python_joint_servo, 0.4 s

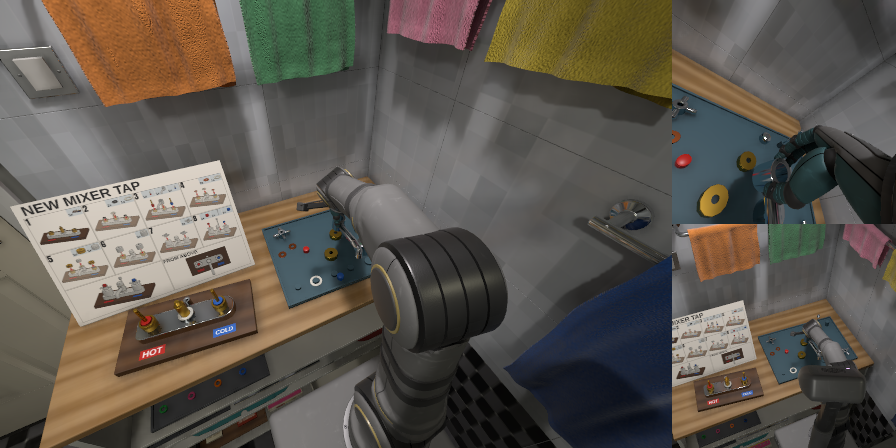R joints -4 -1 -15 117 -31 30 45, 479 -118 140, 3 -3 -100, 83 -56 4, 26, tips 12 20 104, 20 58 105, 5 59 105. Torso joints 467. Base. Camera 13 122 624, 65 -32 -69, -45 -90 0
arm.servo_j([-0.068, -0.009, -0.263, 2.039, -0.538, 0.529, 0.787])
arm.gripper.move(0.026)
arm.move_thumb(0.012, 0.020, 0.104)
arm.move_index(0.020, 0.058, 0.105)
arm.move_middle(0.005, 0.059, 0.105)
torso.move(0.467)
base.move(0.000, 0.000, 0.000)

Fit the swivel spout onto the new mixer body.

arm.servo_j([-0.266, -0.063, -0.003, 2.043, -0.719, 0.860, 1.261])
arm.gripper.move(0.011)
arm.move_thumb(0.016, 0.049, 0.093)
arm.move_index(0.018, 0.042, 0.100)
arm.move_middle(0.005, 0.044, 0.099)
